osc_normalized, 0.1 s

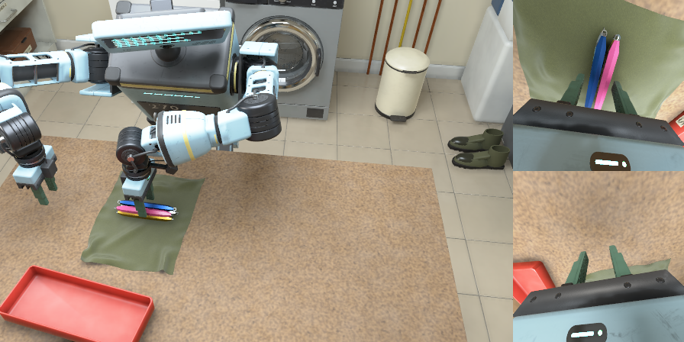R 535 -247 92, 0 0 -100, -100 3 0, 40. L 498 -5 43, 0 0 -100, 100 -6 0, 51. Base. Camera 1291 380 995, -71 -8 -70, -12 99 1

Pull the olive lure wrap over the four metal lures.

[-0.078, 0.067, -0.011, 0.000, 0.000, 0.169, 0.28, -0.053, 0.038, 0.045, -0.001, 0.002, -0.161, 0.07, 0.000, 0.000, 0.000]
